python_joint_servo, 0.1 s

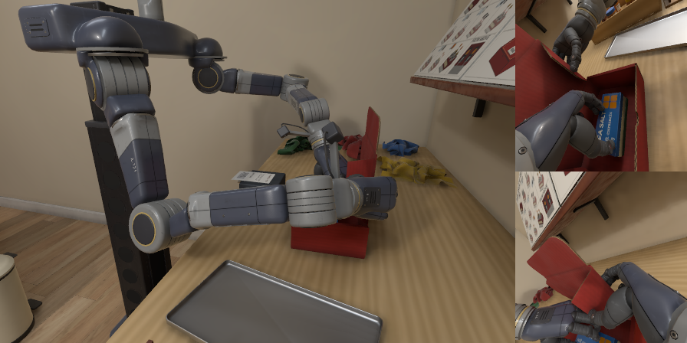R joints 33 36 -25 73 84 -73 11, 581 -131 152, -12 94 -31, 99 12 0, 39, tips 15 13 124, 24 67 125, 7 67 125, -10 40 66, -21 39 59. L joints 22 81 -98 87 71 -45 18, 507 -43 62, 1 0 -100, -59 80 -1, 59, tips 15 -10 124, 24 -83 125, 7 -84 125, -9 -41 66, -21 -39 60. Torso joints 531. Base. Camera 525 -714 378, -27 90 -34, 96 28 -1
right.servo_j([0.581, 0.636, -0.431, 1.275, 1.466, -1.277, 0.200])
right.gripper.move(0.039)
right.move_thumb(0.015, 0.013, 0.124)
right.move_index(0.024, 0.067, 0.125)
right.move_middle(0.007, 0.067, 0.125)
right.move_ring(-0.010, 0.040, 0.066)
right.move_little(-0.021, 0.039, 0.059)
left.servo_j([0.380, 1.422, -1.712, 1.516, 1.234, -0.791, 0.314])
left.gripper.move(0.059)
left.move_thumb(0.015, -0.010, 0.124)
left.move_index(0.024, -0.083, 0.125)
left.move_middle(0.007, -0.084, 0.125)
left.move_ring(-0.009, -0.041, 0.066)
left.move_little(-0.021, -0.039, 0.060)
torso.move(0.531)
base.move(0.000, 0.000, 0.000)

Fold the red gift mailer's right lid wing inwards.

right.servo_j([0.565, 0.644, -0.432, 1.264, 1.463, -1.261, 0.203])
right.gripper.move(0.035)
right.move_thumb(0.016, 0.014, 0.124)
right.move_index(0.024, 0.062, 0.125)
right.move_middle(0.007, 0.062, 0.125)
right.move_ring(-0.010, 0.040, 0.067)
right.move_little(-0.021, 0.039, 0.060)
left.servo_j([0.380, 1.406, -1.727, 1.507, 1.228, -0.784, 0.309])
left.gripper.move(0.061)
left.move_thumb(0.016, -0.010, 0.124)
left.move_middle(0.006, -0.089, 0.127)
